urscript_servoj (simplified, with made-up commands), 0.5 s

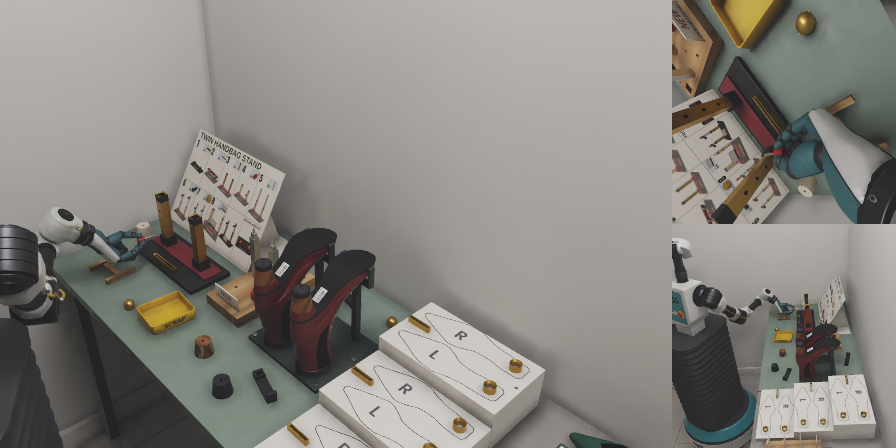R joints 40 -7 54 -54 -79 -125, 614 -337 91, 56 -82 -11, -33 -10 -94, 7, tips 15 35 124, 24 55 126, 6 59 125, -10 43 56, -22 42 51. Torso joints 294. Base. Camera -993 -519 1076, 83 -20 -52, -23 -97 0
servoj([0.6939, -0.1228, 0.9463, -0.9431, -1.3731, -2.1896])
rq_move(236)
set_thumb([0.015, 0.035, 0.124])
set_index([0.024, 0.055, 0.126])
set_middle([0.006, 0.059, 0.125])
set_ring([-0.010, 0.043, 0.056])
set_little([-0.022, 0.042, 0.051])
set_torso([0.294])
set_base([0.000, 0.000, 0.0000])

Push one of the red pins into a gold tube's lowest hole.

servoj([0.7952, -0.0993, 0.7128, -0.9662, -1.2761, -2.3120])
rq_move(255)
set_thumb([0.018, 0.051, 0.119])
set_index([0.021, 0.045, 0.122])
set_middle([0.006, 0.052, 0.122])
set_ring([-0.011, 0.044, 0.055])
set_base([0.000, 0.000, -0.0003])
